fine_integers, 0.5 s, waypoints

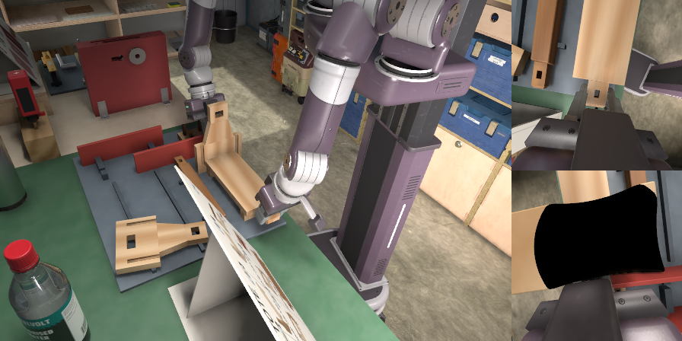R 424 -13 62, -9 42 -90, 97 24 1, 6. L 360 251 42, 10 -40 -91, -97 -23 0, 35. Camera 594 811 656, -26 -73 -63, -95 30 4
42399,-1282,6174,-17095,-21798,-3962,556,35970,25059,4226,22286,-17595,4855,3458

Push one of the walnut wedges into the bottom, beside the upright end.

42444,-1332,6058,-17086,-21793,-3951,2656,36141,24983,4089,22184,-17565,4925,2438
